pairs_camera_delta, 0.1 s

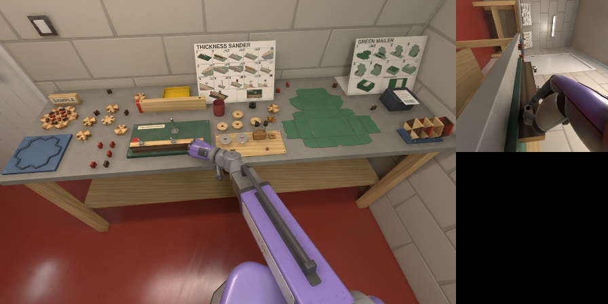R -152 -16 937, -32 -23 92, -92 -18 -36, 0, tips 16 33 121, 16 61 122, 7 33 71, -8 29 65, -18 30 58. Base. Camera 781, 0 -60 -80

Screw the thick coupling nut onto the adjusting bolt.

position x=-1 y=-1 z=+0 rotation rx=+1.0 ry=+6.0 rz=-4.6 grip=+1 thumb thumb_x=+0 thumb_y=-1 thumb_z=+0 index index_x=+0 index_y=+1 index_z=+0 middle middle_x=+0 middle_y=+0 middle_z=+0 ring ring_x=-1 ring_y=+0 ring_z=+0 little little_x=-1 little_y=+0 little_z=+0 | base forward=+0 left=+0 turn_left=+0.0
